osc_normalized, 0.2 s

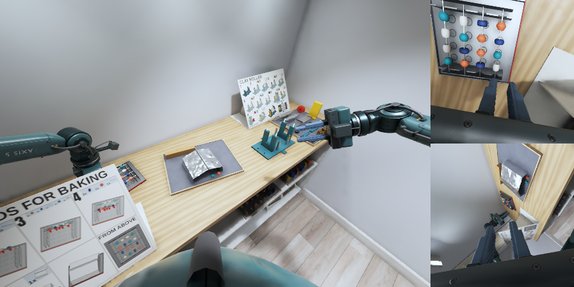R 487 -285 280, 23 89 -40, -45 -27 -85, 24. L 461 391 88, -3 5 -100, -76 -64 0, 18. Base. Camera 113 -3 575, 76 -3 -65, -4 -100 0

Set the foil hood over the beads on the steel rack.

[0.000, 0.000, 0.000, 0.000, 0.000, 0.000, 0.56, 0.010, -0.164, 0.080, -0.015, -0.004, -0.175, 0.68, 0.000, 0.000, 0.000]
